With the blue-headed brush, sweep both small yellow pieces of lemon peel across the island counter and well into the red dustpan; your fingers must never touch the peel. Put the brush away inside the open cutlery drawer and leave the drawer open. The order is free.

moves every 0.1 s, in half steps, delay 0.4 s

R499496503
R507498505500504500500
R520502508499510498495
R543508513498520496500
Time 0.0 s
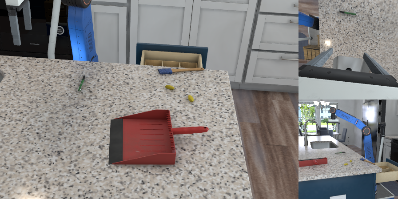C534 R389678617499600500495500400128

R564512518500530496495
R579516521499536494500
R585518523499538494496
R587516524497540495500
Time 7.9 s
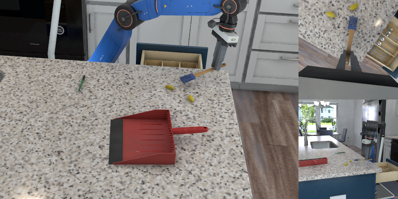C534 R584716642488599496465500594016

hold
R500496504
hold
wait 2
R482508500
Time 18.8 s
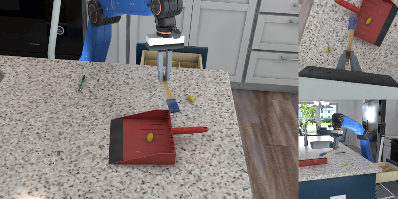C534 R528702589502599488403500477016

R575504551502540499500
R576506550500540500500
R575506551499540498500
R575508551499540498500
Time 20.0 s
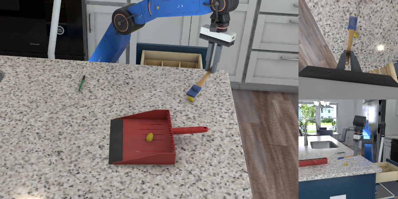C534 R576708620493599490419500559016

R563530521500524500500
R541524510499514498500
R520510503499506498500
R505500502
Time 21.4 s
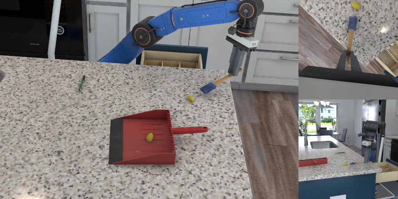C534 R599717632490599493446500584016

R440496450500510500500
R432494443498514501500
R425494440498518501500
R422496437498520501500
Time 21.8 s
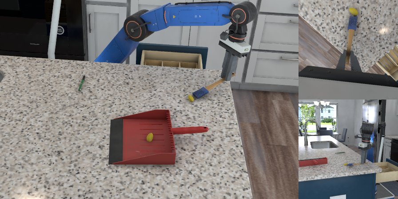C534 R591721627490599494446500584016

R418496439498518501500
R416494445500518500500
R416494447500518500500
R414494448498518501500
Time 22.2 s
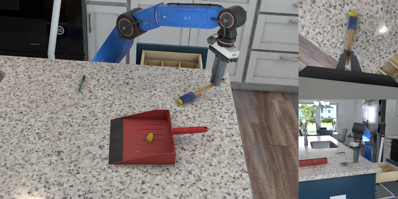C534 R578721615489599495455500589016

R411494452498518501500
R410494455498518501500
R408496458498518501500
R407494461498518501500
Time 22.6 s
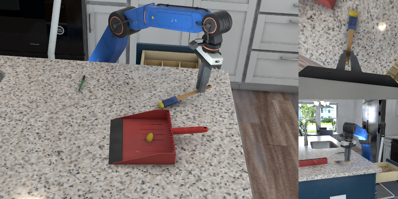C534 R562721603489599497467500594016

R406494464500518500500
R405496466501518502500
R417496485499508503500
R442494515498490501500
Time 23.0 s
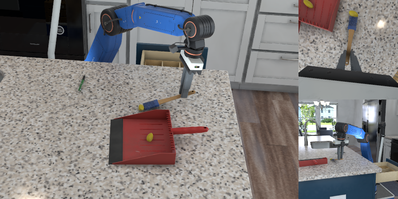C534 R544721592489599497479500598016

R462494538498474501500
R468494546498466501500
R467496545500464500500
R466494543500466500500
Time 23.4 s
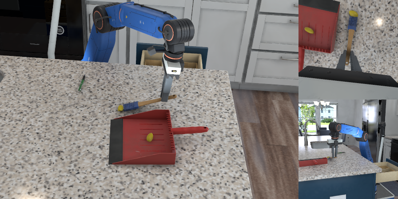C534 R525722585489599499490500600016

R463494542500466500500
R461496541500466500500
R457496539500466500500
R457494534501466502500
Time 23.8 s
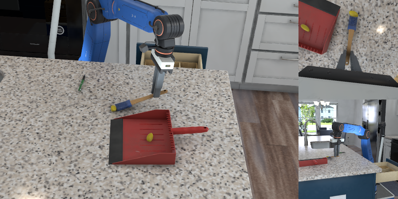C534 R518721593489599496469501595016

R455494531501466502500
R454496529500466500500
R451496528500466500500
R450494524498466501500
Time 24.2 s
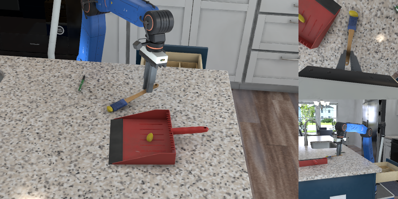C534 R510722601490599493447501585016

R449496518500466500500
R448494516500466500500
R447496515500466500500
R446494513498466501500
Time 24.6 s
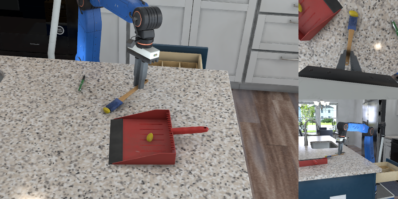C534 R501721606492599491428500569016

R457496509498474501500
R477496503
R492496502501496502500
hold
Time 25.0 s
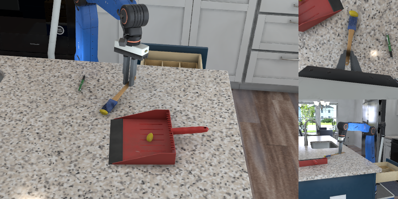C534 R491721609495599490413501549016

hold
hold
R479496502498488501500
R457496500498474501500
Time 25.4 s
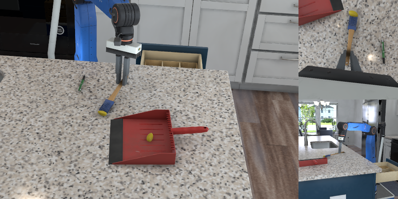C534 R485721610496599489408500538016

R445494500499466498500
R444496496500466500500
R446496492500466500500
R447496490498466501500
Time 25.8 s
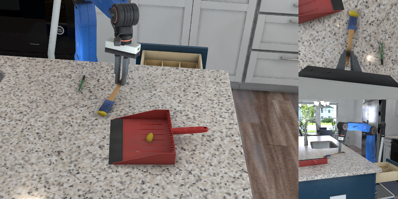C534 R482722610496599488406500533016

R448496487498466501500
R449496484498466501500
R451496481499466503500
R452494478499466503500
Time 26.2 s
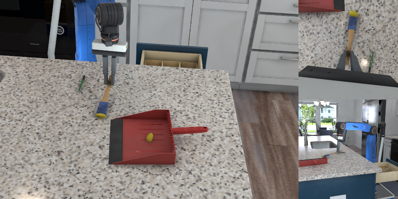C534 R472721608500599488400501509016

R456496476498468501500
R458496477500470500500
R463496477500472500500
R465496473498472501500
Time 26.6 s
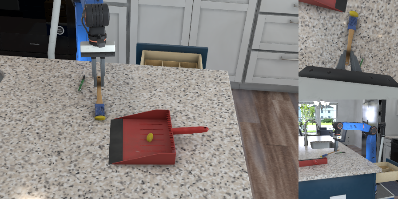C534 R462721604502599488401500484016

R467496472498472501500
R469496471498474501500
R471496470500474500500
R471496468500472500500
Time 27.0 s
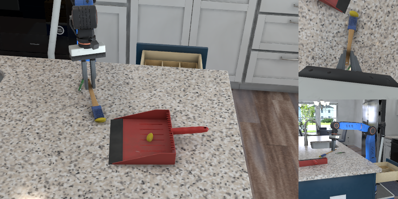C534 R454721599505599489407501463016

R473496467498472501500
R475496466498472501500
R478494467498472501500
R479496464500474500500
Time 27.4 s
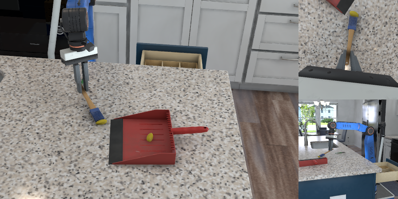C534 R448721592507599490416500446016

R480496463500474500500
R482496462500472500500
R484496461497472499500
R487496459497472499500
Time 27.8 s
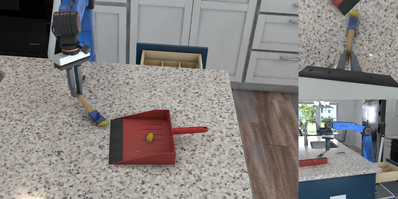C534 R443721584508599491429500430016

R492494459498474501500
R501496459500476500500
R528492463500484500500
R555490462
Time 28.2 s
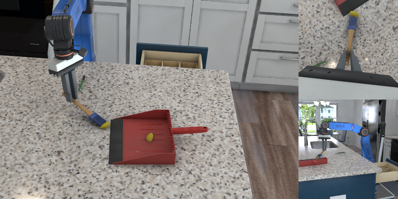C534 R440721576510599493444500417016

R572490462
R576492460
R582494459
R586496457
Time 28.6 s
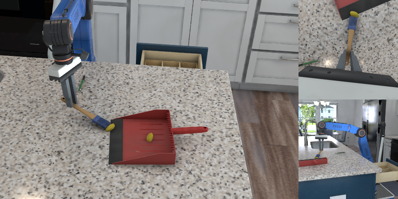C534 R444721568511599495457500410016

R588496456
R581496457
R565496465
R549496476
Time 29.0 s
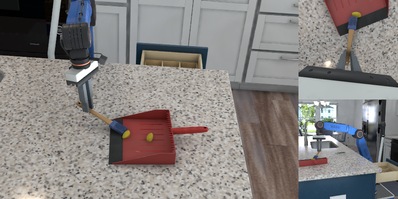C534 R461720559510599495456500410016

R526494489
hold
hold
hold
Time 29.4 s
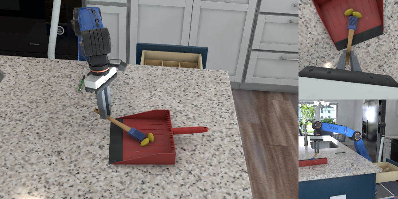C534 R476720551510599495456500410016

R485484510
R474470519
R474450536499504498500
R489440551500506500500
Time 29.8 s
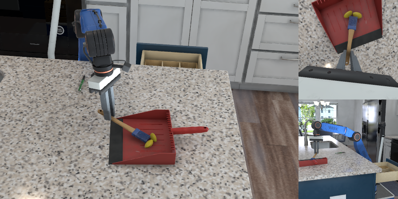C534 R479720550511599494456500410016

R513442575500512500500
R532458594500516500500
R540466606499520498500
R543472606499520498500
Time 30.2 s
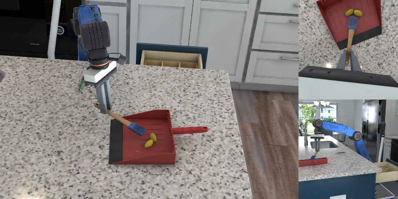C534 R475714555511599494455500411016

R543480606501520497500
R544486608501520497500
R542492609501520497500
R544498608499520498500
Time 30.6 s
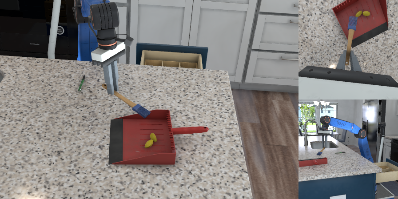C534 R481706574510599492444499417016

R543504606499520498500
R541506607498518496500
R541508607500518496500
R544508608501520497500
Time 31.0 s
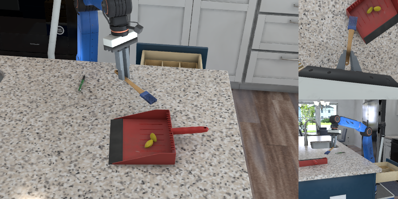C534 R490705595510599490433499426016

R544510608501520497500
R543510606501520497500
R541508607501520497500
R543510606501520497500
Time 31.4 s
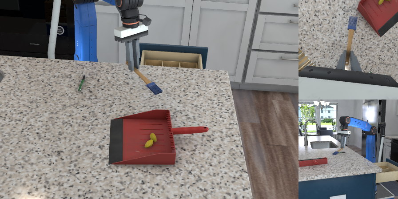C534 R498707617510599487423499436016

R541508607499520498500
R543510606499518498500
R543510606501518497500
R543510606501520497500
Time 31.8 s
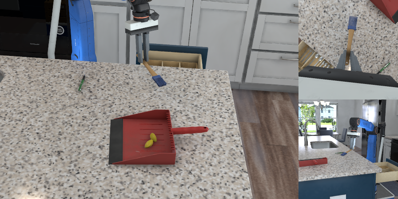C534 R507710639508599485415499448016

R543510606501520497500
R543508606502520499500
R543508606502520499500
R543510606502520499500
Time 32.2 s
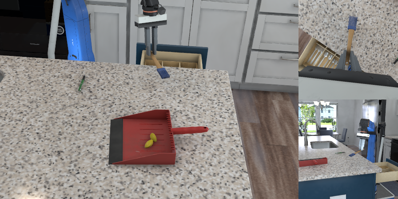C534 R515713661507598483408499461016

R544510608501518497500
R544510608501518497500
R545510605502520499500
R545512605502520499500
